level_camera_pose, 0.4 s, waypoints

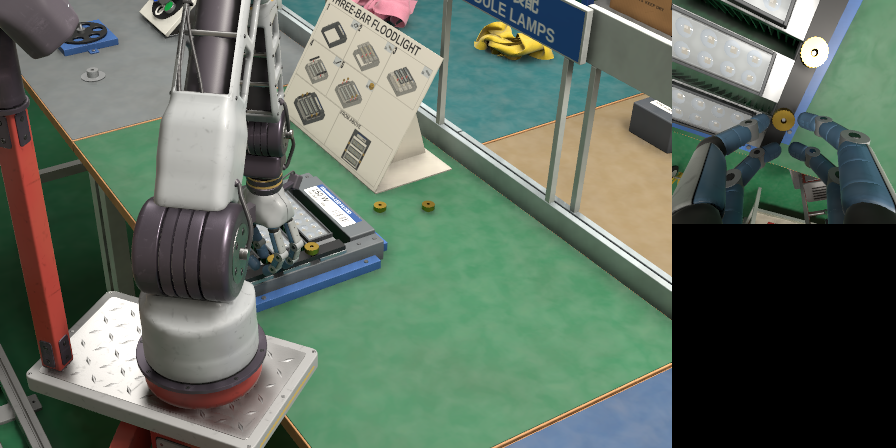R -115 1049 1438, 0 100 -1, 82 0 -58, 30, tips 18 -23 147, 18 23 147, -18 12 144, -18 -11 144. Base. Camera 1128, 0 56 83, 100 0 0
R471762610500600499582500442030t500500500i500500500m500500500r500500500 B500500500

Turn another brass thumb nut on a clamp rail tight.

R475762609501600500594500535032t500499500m500510503r500488503
